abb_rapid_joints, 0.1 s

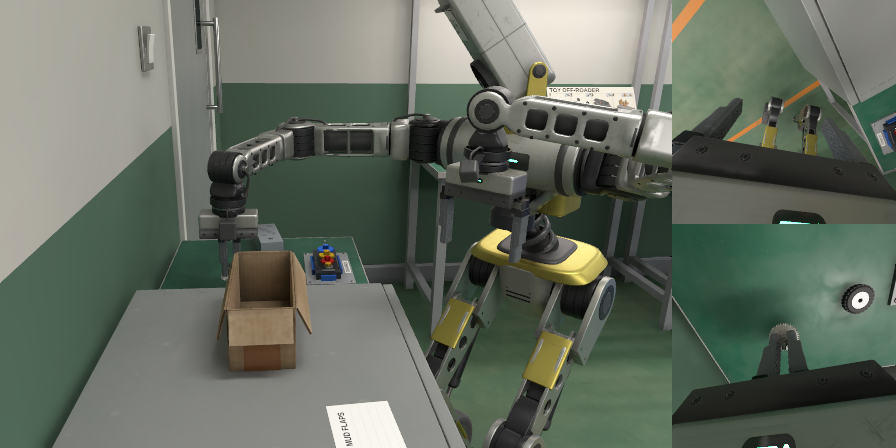R joints 88 54 -89 78 -91 88 -25, 514 -352 45, 1 0 -100, -76 65 -1, 11. L joints 112 37 -91 109 -69 96 -108, 385 121 188, 0 0 -100, 0 -100 0, 110. Torso joints 243. Base. Camera 1168 551 503, -69 -65 -31, -69 73 1
T_ROB_R: MoveAbsJ [87.9,54.0,-89.4,78.2,-91.5,88.2,-25.1], vmax, fine, tool0;
T_ROB_R: g_MoveTo 11.1;
T_ROB_L: MoveAbsJ [111.8,37.5,-90.7,108.7,-69.5,96.2,-107.7], vmax, fine, tool0;
T_ROB_L: g_MoveTo 110.0;
Set_torso [242.9];
Set_base [0.0,0.0,0.0];

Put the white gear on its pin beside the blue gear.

T_ROB_R: MoveAbsJ [89.6,61.9,-88.1,92.7,-90.3,91.8,-18.1], vmax, fine, tool0;
T_ROB_R: g_MoveTo 0.4;
